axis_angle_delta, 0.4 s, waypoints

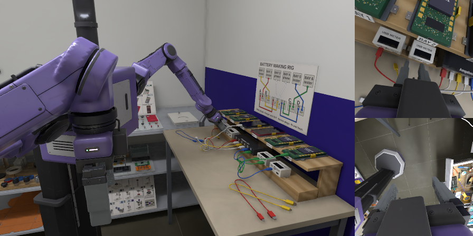R 280 -360 314, 0 0 -100, 42 -91 0, 94. L 453 639 86, 55 27 -79, 57 -82 11, 27. Base. Camera 479 -656 556, -22 93 -30, 97 22 -1

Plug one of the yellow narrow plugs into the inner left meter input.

right position: -0.1 -0.1 0.1
left position: -1.2 -0.1 -0.3; rotation: 0.28 0.95 0.13 7.9; gripper: 2.3
